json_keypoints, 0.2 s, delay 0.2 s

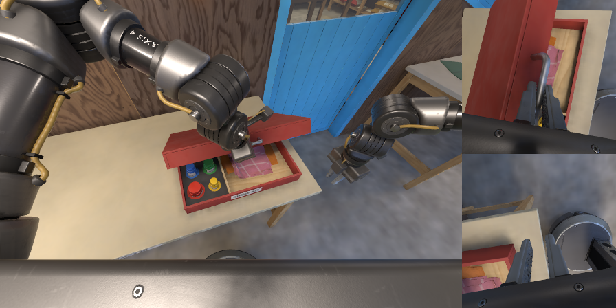R 419 -369 128, 0 0 -100, -93 -36 0, 20. L 448 -48 279, 45 -31 -84, -88 -29 -37, 10. Base. Head 0 54. Camera 123 1 682, 59 0 -81, 0 -100 0
{"right": {"points": [419.1, -369.0, 247.6, 437.9, -362.0, 127.6, 400.7, -376.3, 127.6]}, "left": {"points": [394.0, -11.1, 380.0, 434.8, -52.2, 273.8, 461.2, -43.6, 284.8]}, "base": [0.0, 0.0, 0.000], "head": [0.000, 0.943]}

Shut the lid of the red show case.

{"right": {"points": [419.7, -369.8, 247.1, 438.4, -362.7, 127.1, 401.1, -377.0, 127.1]}, "left": {"points": [356.4, -25.1, 303.1, 388.3, -68.0, 194.8, 413.1, -60.1, 202.4]}}
